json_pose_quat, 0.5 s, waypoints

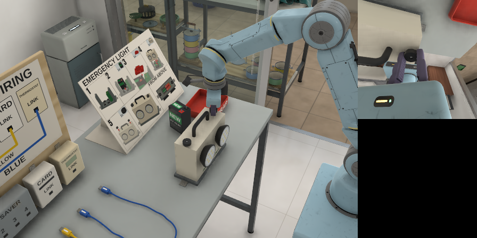R 545 8 163, 1 1 -100, 41 -91 0, 24. Camera 115 893 928, 42 -65 -64, -86 -51 -4
{"arm": {"position": [0.545, 0.008, 0.163], "rotation": [0.003, -0.977, -0.212, -0.005], "gripper": 0.024}}

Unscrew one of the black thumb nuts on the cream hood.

{"arm": {"position": [0.550, 0.015, 0.164], "rotation": [0.005, -0.819, -0.574, -0.003], "gripper": 0.013}}
